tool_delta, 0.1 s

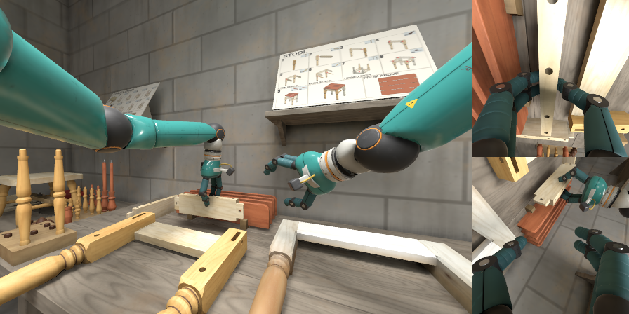R 114 82 443, -42 38 82, -46 -87 17, 73, tips 0 -46 145, 12 44 147, -12 45 147. L -92 166 605, -8 99 10, -41 5 -91, 16, tips 0 15 144, 12 -18 146, -12 -18 146. Base. Head 34 1. Camera 958, 0 2 100, 100 0 0

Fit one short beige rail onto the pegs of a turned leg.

R500500500500500500501t500500500i500500500m500500500 L500500496500500500485t500472485i500522490m500524490 B500500500 E499500
